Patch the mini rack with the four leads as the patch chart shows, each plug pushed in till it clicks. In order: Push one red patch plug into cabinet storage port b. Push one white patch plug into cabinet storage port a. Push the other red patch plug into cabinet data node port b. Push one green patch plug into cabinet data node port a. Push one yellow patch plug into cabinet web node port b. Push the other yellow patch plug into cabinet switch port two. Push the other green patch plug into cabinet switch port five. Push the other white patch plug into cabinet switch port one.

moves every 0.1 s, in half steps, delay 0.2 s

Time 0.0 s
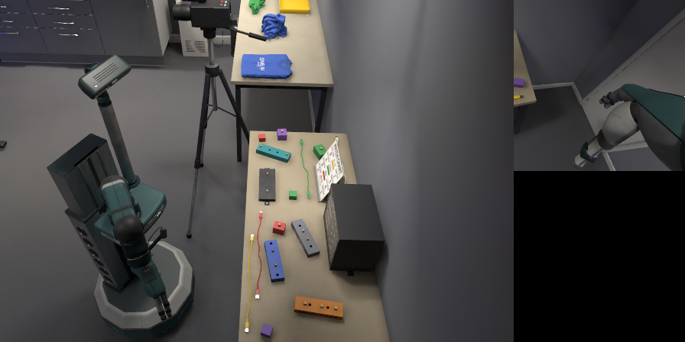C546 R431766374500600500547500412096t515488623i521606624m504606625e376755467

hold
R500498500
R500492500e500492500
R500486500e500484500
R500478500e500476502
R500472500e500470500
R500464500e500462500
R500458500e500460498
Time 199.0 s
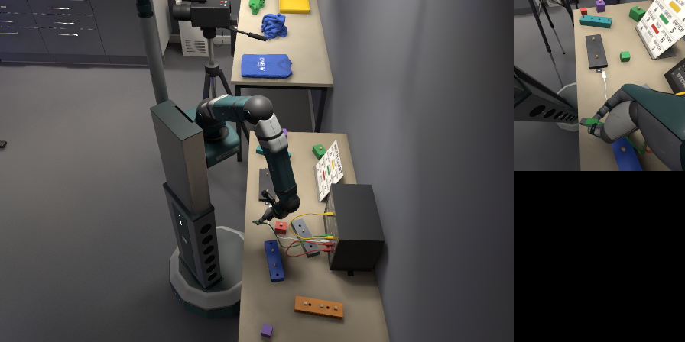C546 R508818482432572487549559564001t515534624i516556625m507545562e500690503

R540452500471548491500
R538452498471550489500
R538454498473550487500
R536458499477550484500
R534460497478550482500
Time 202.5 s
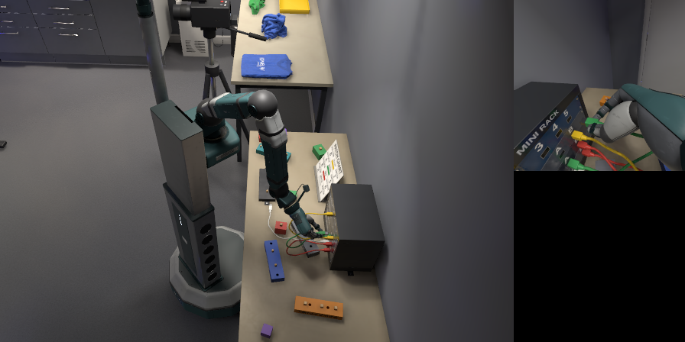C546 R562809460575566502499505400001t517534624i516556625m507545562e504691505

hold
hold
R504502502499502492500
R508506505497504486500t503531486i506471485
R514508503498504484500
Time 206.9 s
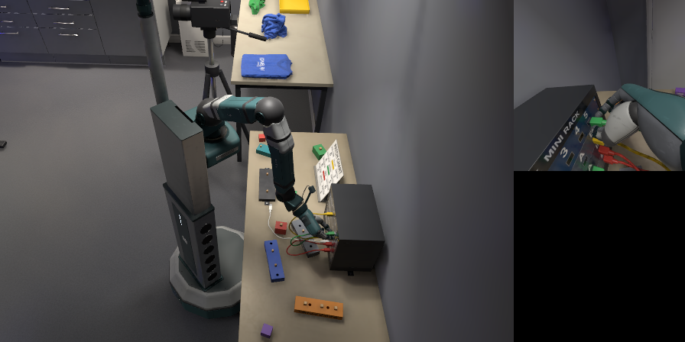C546 R572810461582557502500503400006t510535621i515567626m507545562e509697506

R480498502497498510500
R480498502499498510500
R484498501499498508500t501499502i500498500m500499504
R488498501499498506500t503497503i500497500m500499506
R490498501499498506500t504497503m500499508
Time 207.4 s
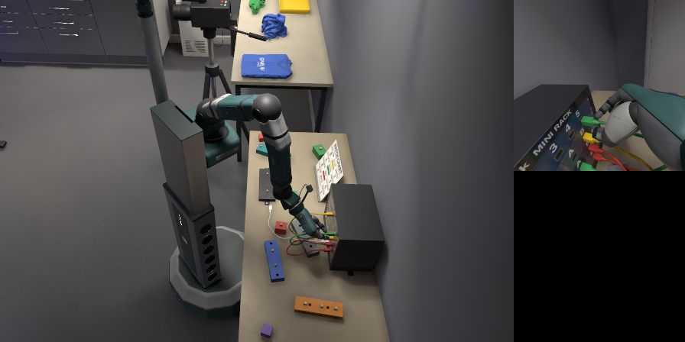C546 R568809461578563502501502400006t510535621i515567626m507544563e507694506

Rt503497502
R498500500500500500500t502498501i500498500m499501504
Rm499500502
Rm500500502
Rt501500500m500500502
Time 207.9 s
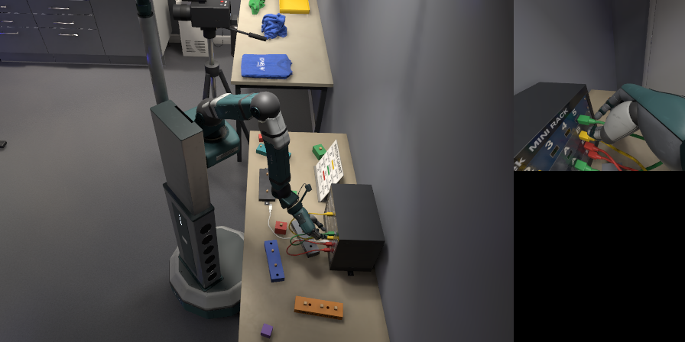C546 R566809462576564502502501400008t514531625i515564626m506543572e506693506

Rm500500502
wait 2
R504500498t500506500i501493500
R508500497
Ri501492500
Rt500505500i501492500
R500500500t501504499i501494498
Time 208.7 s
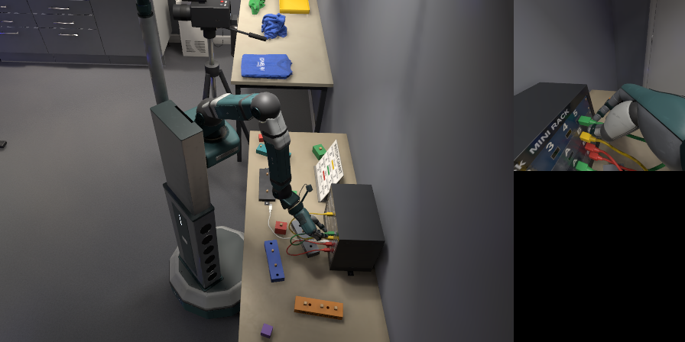C546 R567809461577564502502502400000t515535625i516557626m506543574e506693506

Rt501513495i502487494m500500498
R502500500t503522491i504480490m500500497
Rt503528489i505474488m500500497
R504500500m500500497
R506500501500498500500m500500497
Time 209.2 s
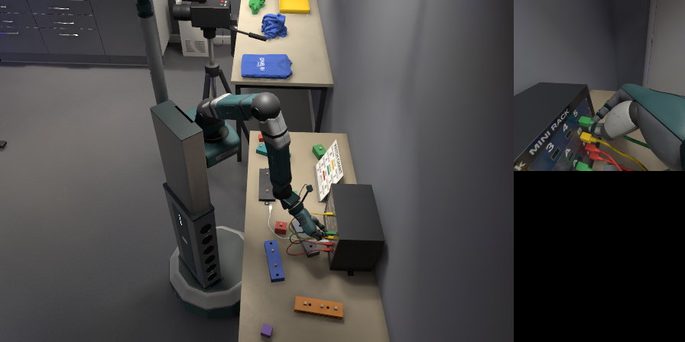C546 R567809461577564502502502400000t515537624i516554626m506543571e506693506

R512500501m500500497
R516500501m500500497
R520500502500496500500
R522502502m500500497
R524502502
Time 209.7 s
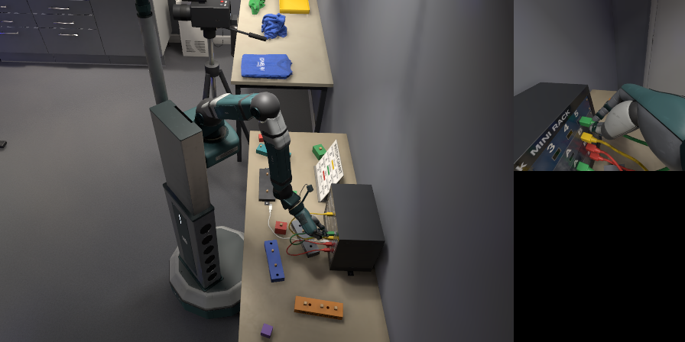C546 R568809461576565503502502400000t513538624i516555627m506543567e506693506

R526500502
R528500505498496500500m500501498
hold
hold
R520504500
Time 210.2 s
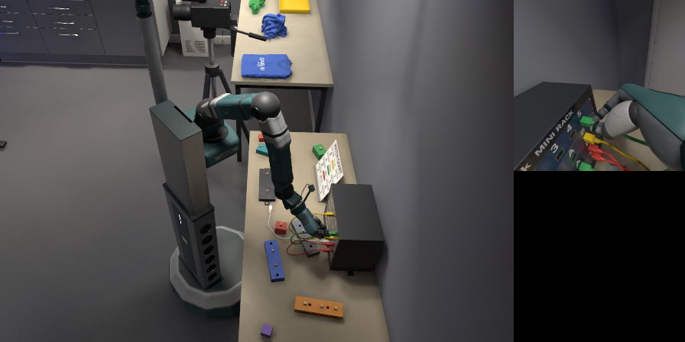C546 R569809461576565504504502400000t513538624i516556627m506544564e507693506

hold
R518504502t504524490i505473488m500501499
R512504501500500498500t503515494i503483493m500500502
R504504500t502499499i500501498m500499504
Rt502489500i499512499m500499509
R502500502t501488500i499513499m500499505
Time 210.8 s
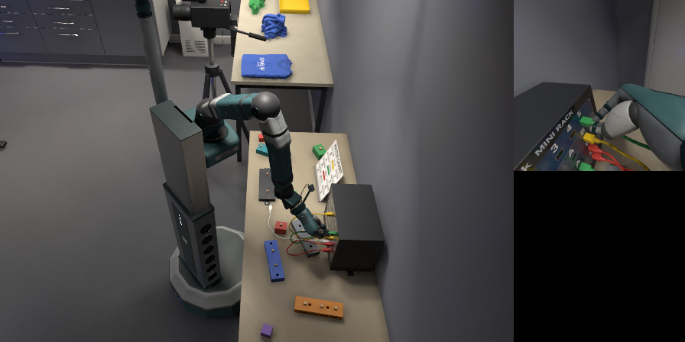C546 R569809461576564503503502400000t514537624i516556626m506544565e507693506

R494490501500500500500t501488500i499513499
R480478498500502500500t500495500i499506500m500500502
R470468499500504500500t500499500i500501500
R466464499500504500500m500500502
R470466501500504500500m500500502
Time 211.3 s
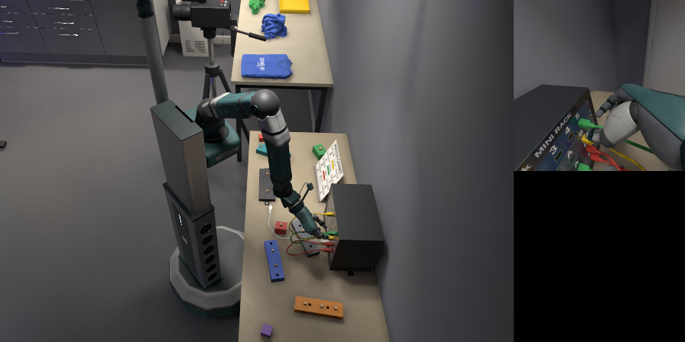C546 R566805461576565502501501400017t515525624i515570625m506543572e504689507

R476472502500504500500m500500502
R482480500
R486486499500502500500
R492492499
hold
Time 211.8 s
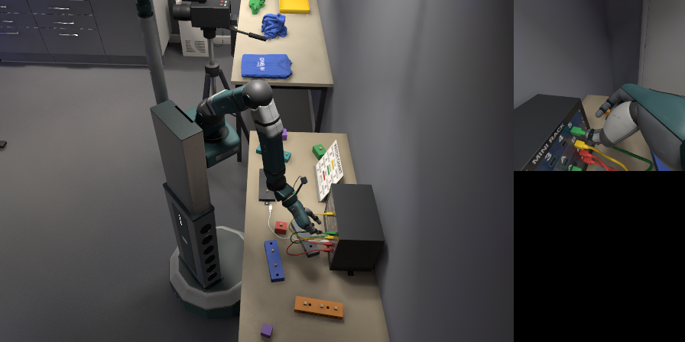C546 R559798461576565499498501400016t515525624i515569625m506543574e499683509

hold
R500498500
R490482503
R481466510500500502500
R475462530500498504500
R475466552501492508500
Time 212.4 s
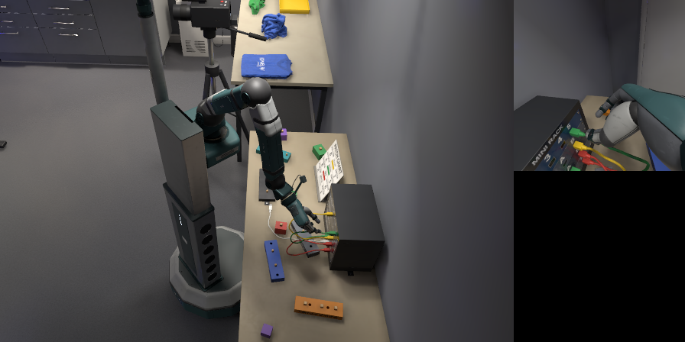C546 R557794462576565499498501400016t515525624i515569625m506543574e496679511

R481478571501488510500
R487490577501486510500
R489500571501486510500
R492502560501488508500
R494502546501490506500
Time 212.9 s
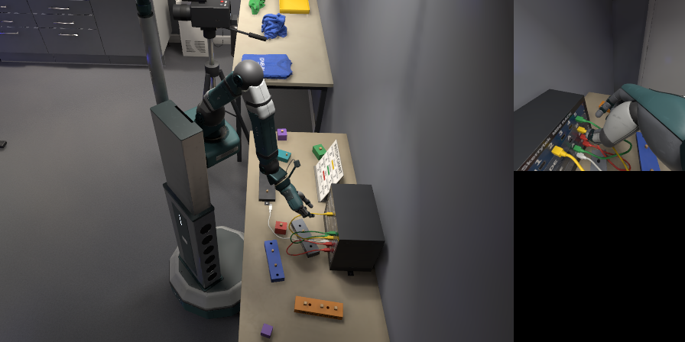C546 R552789477571570506506502400016t515525624i515569625m506543574e491670521

R495500532501492506500
R498500518
hold
hold
hold
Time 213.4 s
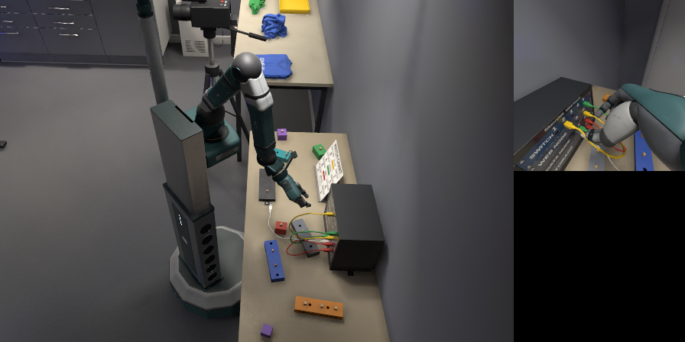C546 R550790486567574511513503401016t515525624i515569625m506543574e490668524

hold
B496500504
B490500512
B483500522
R496498500 B476499532
B468499541
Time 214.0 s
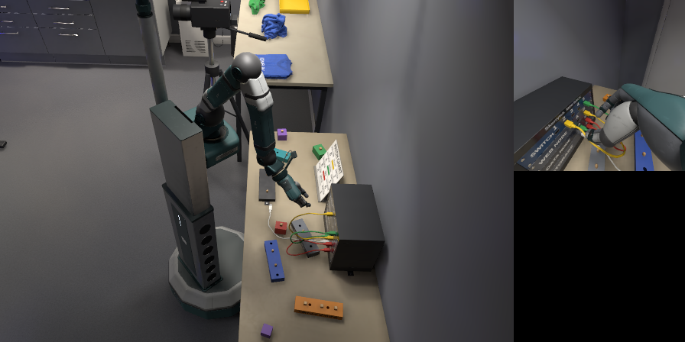C546 R549790486566574512515503401016t515525624i515569625m506543574e488668523

R500500500 B461498549
B456497556
R500500500 B451497562
B445496565
B440495571
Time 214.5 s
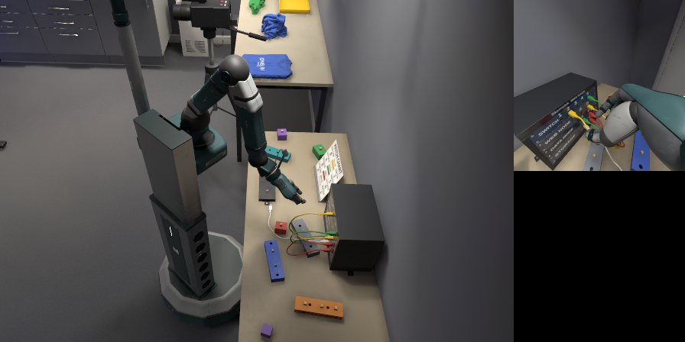C546 R543790492564574523531503405016t515525624i515569625m506543574e476668517

B437495576
B435495577
B431494580
B430494582
B429494582
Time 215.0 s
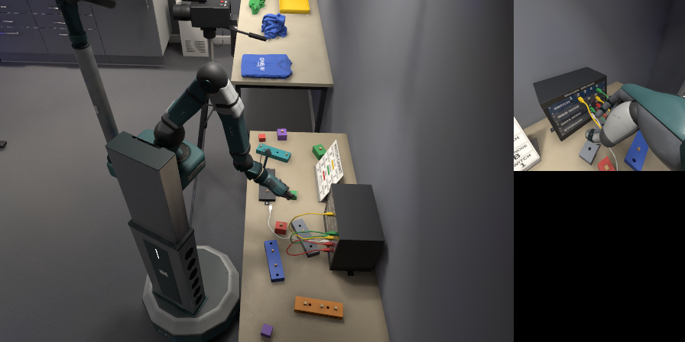C546 R531790498555574539556503417016t515525624i515569625m506543574e459668503

B430494580
B430494580
B431494578
B433494576
B437495572
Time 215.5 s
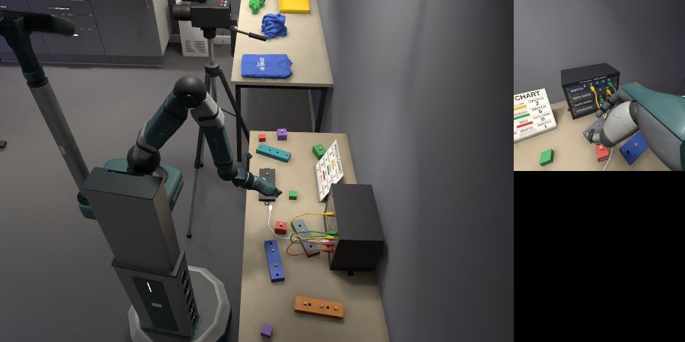C546 R516790500540574554579503438016t515525624i515569625m506543574e445668483

B440495567
B445496562
B450496557
B455497551
B461497543
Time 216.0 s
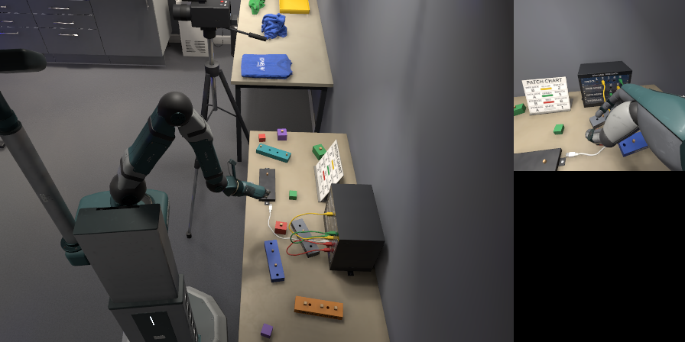C546 R503790497524574563592503461016t515525624i515569625m506543574e440668463

B467498535
R500500500 B474498527
B481498518
B489499510
R502500502 B496499503
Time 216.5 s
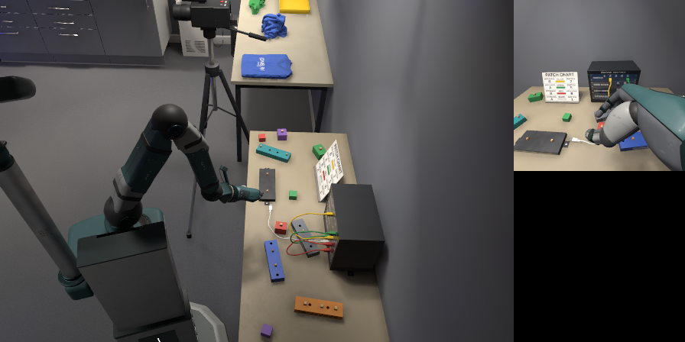C546 R496790493514574566597503476016t515525624i515569625m506543574e439668452

hold
hold
hold
hold
hold
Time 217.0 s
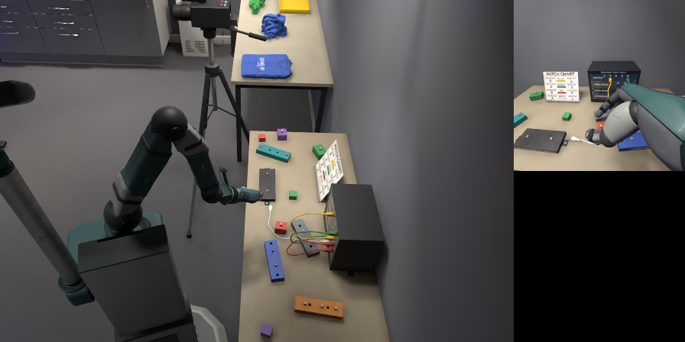C546 R497790493514574566597503476016t515525624i515569625m506543574e439668451

hold
hold
hold
R509518513498498500500 B500500500
R519538528496494502500
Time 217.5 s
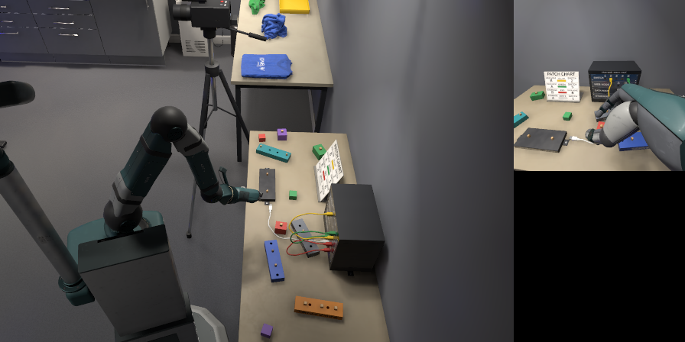C546 R496790493514574566597503476016t515525624i515569625m506543574e439668451

R530558541492490501500
R536568548492490501500
R538574548492490503500
R542574544492492503500
R549574535494496503500
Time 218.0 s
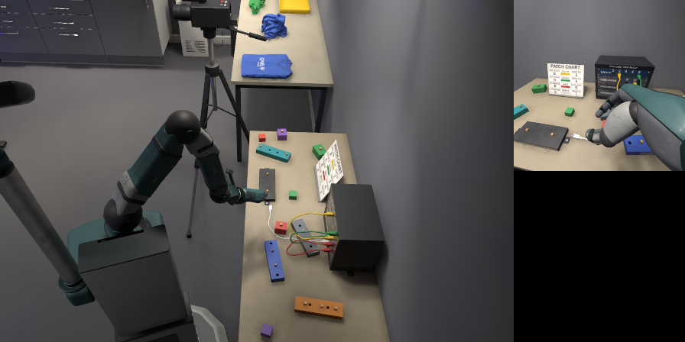C546 R503803502508577563598503483016t515525624i515569625m506543574e451681461

R554574523494498503500
R547578516
R537582515498500502500
R523578514
R511568513498498500500
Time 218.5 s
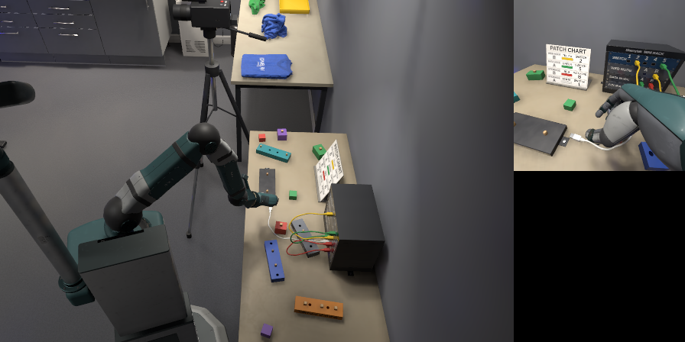C546 R515824510504581558599505486016t515525624i515569625m506543574e462700468

R505550511
R503534506
R502518502
R500506500
R498500500500500500500
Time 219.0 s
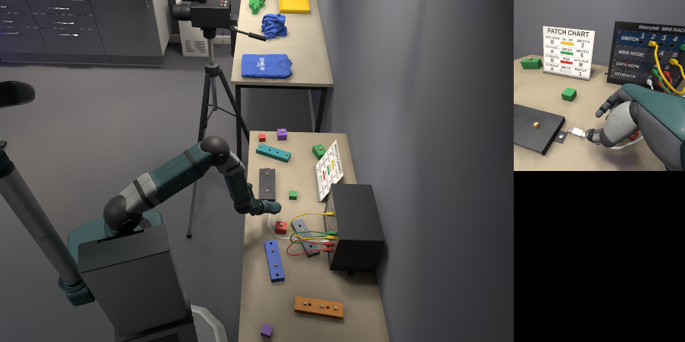C546 R518839514503582558599506487016t515525624i515569625m506543574e466712471

hold
R500500500
hold
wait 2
R499506508500498500500
R501514516
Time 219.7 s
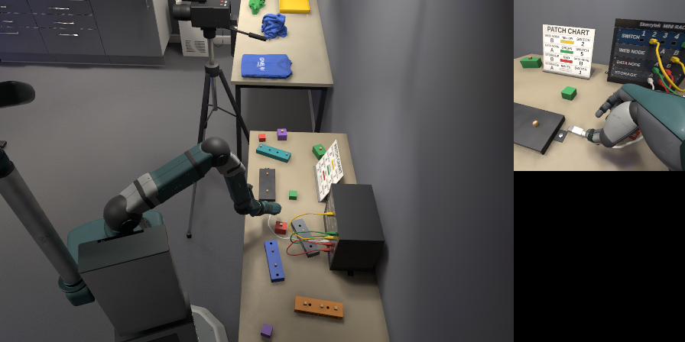C546 R518839514503581558599506487016t515525624i515569625m506543574e466712471

R500522522500496498500
R500526524500496498500
R500532522500496500500
R500532520500496500500
R501528516
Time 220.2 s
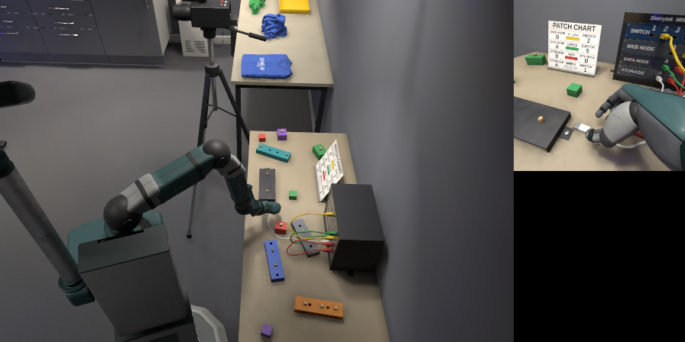C546 R518845519501582558599505491016t515525624i515569625m506543574e466719474

R499524512500498500500
R499516506
R502510502
hold
R500502500
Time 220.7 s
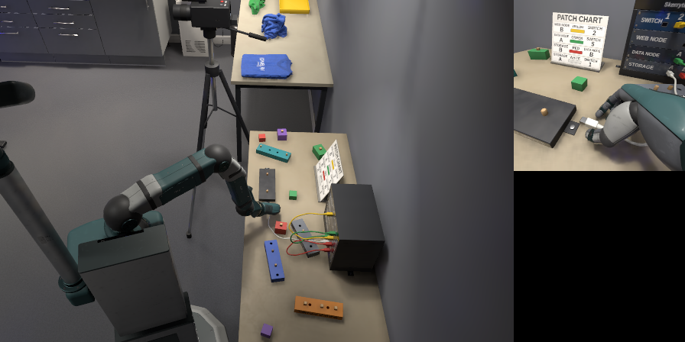C546 R518851522500582558600505492016t515525624i515569625m506543574e466725476

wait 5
Rt500505500i500496500
hold
hold
Rt500504500i500496500
Rt500504500i500496500
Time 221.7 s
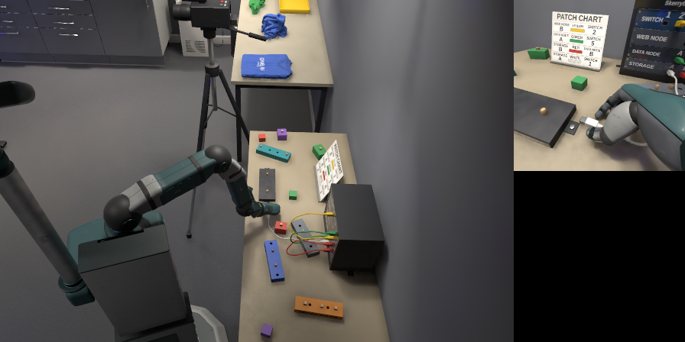C546 R518851522500582558600505492010t515530624i515565625m506543574e466725476

Ri500496500
Rt500504500i500496500
Rt500504500i500496500
Rt500502500i501496500
Rt501510497i502490497m500500499
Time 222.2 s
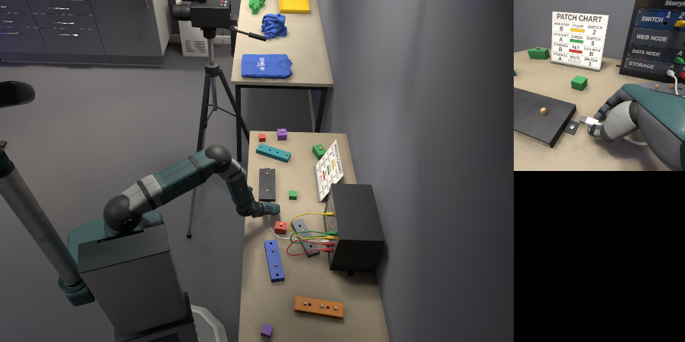C546 R518851522500582558600505492003t515534625i515561626m506543574e466725476

Rt502522491i504479491m500500497
Rt504531485i506471485
Ri505472485m500500497
Ri505470485m500500497
Rm500500497
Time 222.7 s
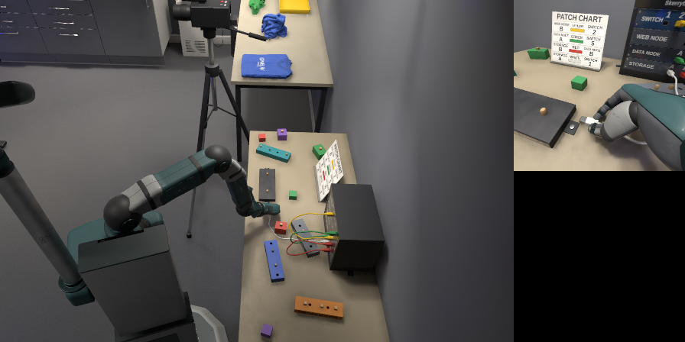C546 R518851522500582558600505492000t515537624i516559625m506543571e466725476

Rm500500497
hold
R498490496m500500497
R495472489500502504500
R492452483497504508500
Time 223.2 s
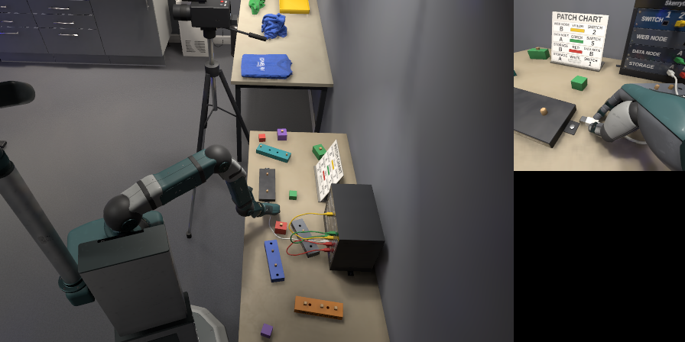C546 R518851522500582558600505492000t515537624i516559625m507544567e466724476

R492434477495506514500m500501497
R494426473494510520500
R497424472492512525500
R503426472487512529500
R511430473485514535500
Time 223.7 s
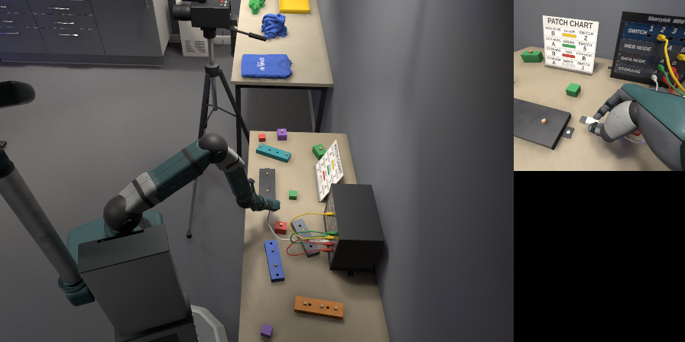C546 R516832514491584554596521483000t515537624i516559625m507545563e463705470

R520434476484516539500
R528436481482516539500
R534442483482516539500
R538446483482516539500
R538452485483516535500
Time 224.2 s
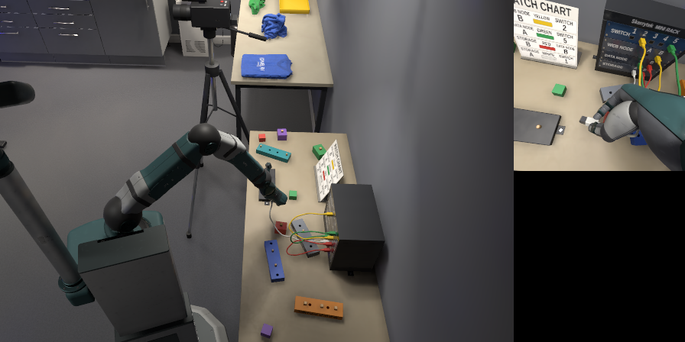C546 R520817509472585545582545466000t515537623i516559625m507545563e460693464

R533460487485514531500
R527470490488510525500
R521478492490506519500
R513488495495504512500
hold
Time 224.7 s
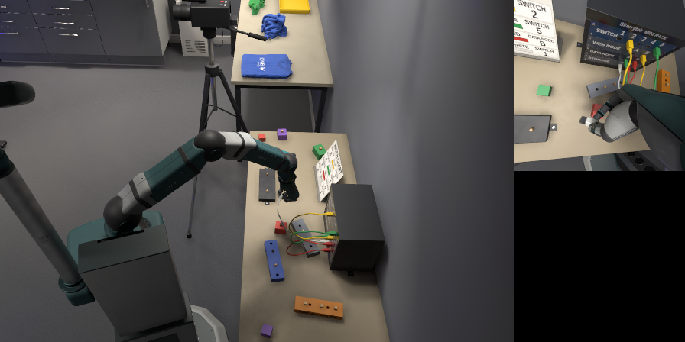C546 R528807506455580538564559451000t515537623i516559625m507545563e464699463

R500498500500500502500
hold
R500500500500500500500
hold
hold
hold
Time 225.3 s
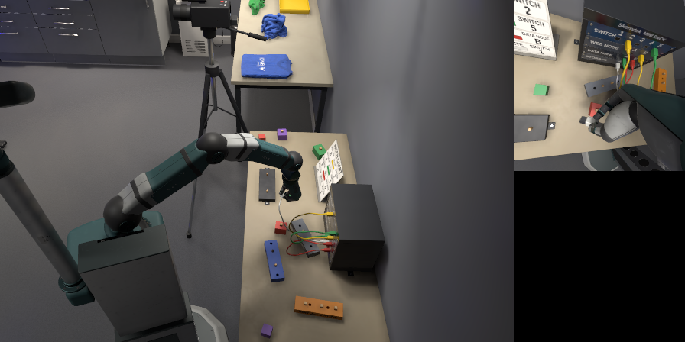C546 R528806505453580538562560450000t515537623i516559625m507545563e465701463

hold
R498500500
B501500499
R500500498
B502500498
R500500498t505528487i506469484 B502500497
R498500498 B503500497
R498498498500498500500 B503500497
